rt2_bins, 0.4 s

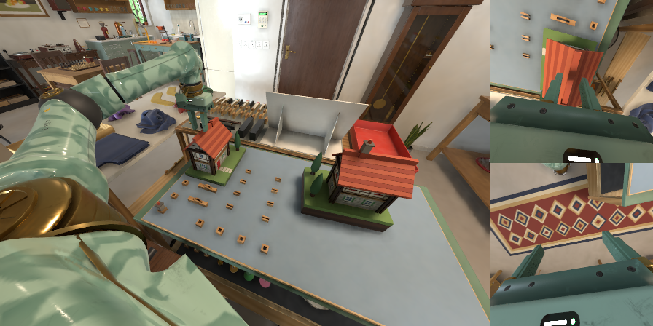R 229 -489 243, 1 -1 -100, 95 33 0, 110. L 449 518 234, 1 0 -100, -33 94 0, 33. Base. Head 39 42. Camera 140 53 536, 58 47 -67, 63 -77 0

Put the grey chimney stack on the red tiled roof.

0 128 128 128 128 128 128 0 60 105 117 128 128 125 159 128 128 128 128 128
